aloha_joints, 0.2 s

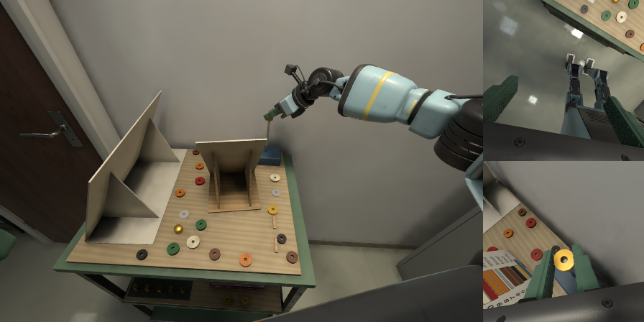R joints 107 40 -96 66 -70 42 -24, 710 -237 218, 55 48 -69, 66 -75 1, 24. L joints 151 59 -91 131 -47 102 -103, 260 240 388, 0 0 -100, 0 -100 0, 110. Torso joints 483. Base. Head -12 43. Camera 139 -17 561, 72 -15 -68, -21 -98 0
[2.632, 1.035, -1.591, 2.295, -0.822, 1.780, -1.805, 1.00, 1.876, 0.695, -1.677, 1.145, -1.218, 0.729, -0.423, 0.21, 0.483, 0.000, 0.000, 0.000, -0.207, 0.747]

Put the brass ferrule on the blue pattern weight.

[2.632, 1.035, -1.591, 2.294, -0.822, 1.779, -1.805, 1.00, 1.848, 0.693, -1.675, 1.140, -1.221, 0.708, -0.437, 0.18, 0.483, 0.000, 0.000, 0.000, -0.207, 0.747]
